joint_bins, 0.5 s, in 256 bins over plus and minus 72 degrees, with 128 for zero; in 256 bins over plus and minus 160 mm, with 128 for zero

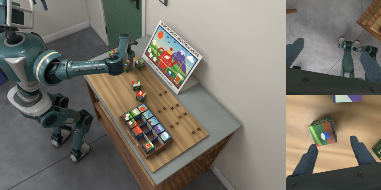R joints 104 57 -117 94 -83 75 32, 480 -333 897, -1 0 -100, 4 -100 0, 64. L joints -19 129 24 101 126 -84 24, 414 358 1104, 0 0 -100, 0 -100 0, 110. Torso joints 375. Base. Camera -322 -1051 2011, 48 35 -81, 59 -81 0

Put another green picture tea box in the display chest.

126 122 129 123 129 127 129 148 128 128 128 128 128 128 128 255 128 128 128 128
